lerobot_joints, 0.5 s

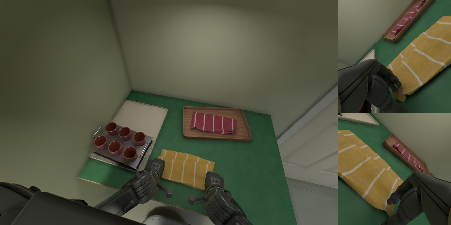R joints -6 31 -51 124 -21 -74 61, 327 -92 28, 5 0 -100, 100 1 5, 31, tips 7 -3 104, 17 35 103, 4 45 105, -9 36 47, -18 35 43. L joints -18 25 -37 125 -22 -68 48, 326 110 28, 6 0 -100, -100 0 -6, 36, tips 6 3 104, 18 -46 105, 4 -46 105, -8 -36 47, -18 -35 43. Torso joints 818. Base. Head 14 50. Camera 126 19 684, 63 16 -76, 25 -97 0
{"right_j1.pos": -6.4, "right_j2.pos": 30.8, "right_j3.pos": -51.1, "right_j4.pos": 123.7, "right_j5.pos": -20.8, "right_j6.pos": -73.6, "right_j7.pos": 60.7, "right_grip.pos": 39, "right_thumb_x.pos": 7.0, "right_thumb_y.pos": -3.4, "right_thumb_z.pos": 104.2, "right_index_x.pos": 17.1, "right_index_y.pos": 35.5, "right_index_z.pos": 103.0, "right_middle_x.pos": 3.7, "right_middle_y.pos": 45.3, "right_middle_z.pos": 105.3, "right_ring_x.pos": -8.6, "right_ring_y.pos": 36.3, "right_ring_z.pos": 47.2, "right_little_x.pos": -18.3, "right_little_y.pos": 34.7, "right_little_z.pos": 42.9, "left_j1.pos": -17.5, "left_j2.pos": 24.6, "left_j3.pos": -37.4, "left_j4.pos": 125.0, "left_j5.pos": -21.6, "left_j6.pos": -67.7, "left_j7.pos": 48.5, "left_grip.pos": 45, "left_thumb_x.pos": 6.0, "left_thumb_y.pos": 3.1, "left_thumb_z.pos": 104.3, "left_index_x.pos": 18.1, "left_index_y.pos": -46.0, "left_index_z.pos": 105.4, "left_middle_x.pos": 3.6, "left_middle_y.pos": -45.6, "left_middle_z.pos": 105.3, "left_ring_x.pos": -8.1, "left_ring_y.pos": -35.8, "left_ring_z.pos": 47.1, "left_little_x.pos": -18.4, "left_little_y.pos": -35.4, "left_little_z.pos": 42.8, "t1.pos": 817.8, "forward.pos": 0.0, "left.pos": 0.0, "turn_left.pos": 0.0, "pan.pos": 14.4, "tilt.pos": 49.8}

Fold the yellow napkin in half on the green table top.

{"right_j1.pos": 1.0, "right_j2.pos": 28.7, "right_j3.pos": -49.3, "right_j4.pos": 120.1, "right_j5.pos": -11.5, "right_j6.pos": -76.9, "right_j7.pos": 57.0, "right_grip.pos": 39, "right_thumb_x.pos": 6.9, "right_thumb_y.pos": -3.5, "right_thumb_z.pos": 104.1, "right_index_x.pos": 17.5, "right_index_y.pos": 38.6, "right_index_z.pos": 104.1, "right_middle_x.pos": 3.6, "right_middle_y.pos": 45.5, "right_middle_z.pos": 105.4, "right_ring_x.pos": -9.0, "right_ring_y.pos": 35.8, "right_ring_z.pos": 46.8, "right_little_x.pos": -17.9, "right_little_y.pos": 34.7, "right_little_z.pos": 42.8, "left_j1.pos": -9.6, "left_j2.pos": 22.4, "left_j3.pos": -35.5, "left_j4.pos": 121.3, "left_j5.pos": -13.2, "left_j6.pos": -72.4, "left_j7.pos": 44.2, "left_grip.pos": 45, "left_thumb_x.pos": 6.0, "left_thumb_y.pos": 3.0, "left_thumb_z.pos": 104.3, "left_index_x.pos": 18.1, "left_index_y.pos": -45.9, "left_index_z.pos": 105.4, "left_middle_x.pos": 3.6, "left_middle_y.pos": -45.7, "left_middle_z.pos": 105.4, "left_ring_x.pos": -8.2, "left_ring_y.pos": -35.1, "left_ring_z.pos": 47.7, "left_little_x.pos": -17.9, "left_little_y.pos": -34.6, "left_little_z.pos": 42.6, "t1.pos": 818.3, "forward.pos": 0.0, "left.pos": -0.1, "turn_left.pos": 0.0, "pan.pos": 14.4, "tilt.pos": 49.8}
